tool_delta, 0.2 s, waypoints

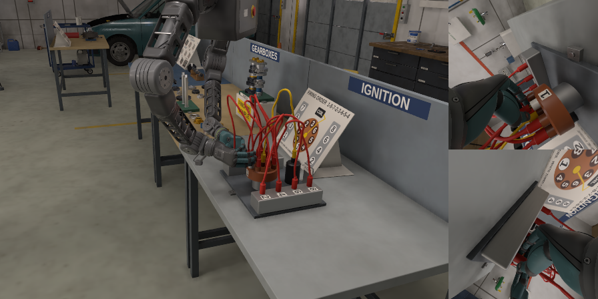R 52 614 1383, -6 14 -99, 100 8 -5, 12, tips 13 32 125, 22 60 127, 4 59 126, -12 53 122. L 107 565 1252, 93 13 34, -34 -5 94, 9, tips 15 -33 124, 24 -58 126, 4 -58 125, -13 -53 122. Base. Camera 1500, 1 39 92, 100 -2 0

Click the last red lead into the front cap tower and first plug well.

R502501501501500500488t507539481i497476490m500488494r500498499 L508499500500500501491t505465483i496522490m501512495r501504498 B500500500
